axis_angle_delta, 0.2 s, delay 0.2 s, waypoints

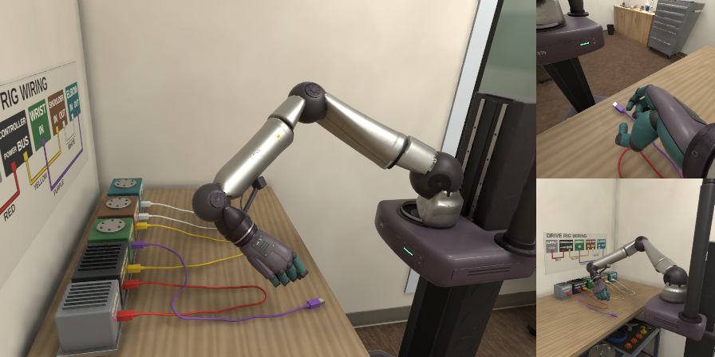R 424 54 900, -44 -32 -84, -58 82 -1, 15, tips 17 26 107, 18 67 108, 7 44 74, -10 40 66, -22 39 59. Base. Camera 651 678 1380, -24 -90 -37, -97 23 7

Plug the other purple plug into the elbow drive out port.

position: -3.3 2.5 -0.9; rotation: 0.03 0.02 -1.00 18.5; gripper: 1.5; thumb: 0.0 0.0 -0.1; index: 0.0 0.0 0.0; middle: 0.0 0.0 0.0; ring: 0.0 -0.1 0.0; little: 0.0 0.0 0.0
base: 0.0 0.0 0.0
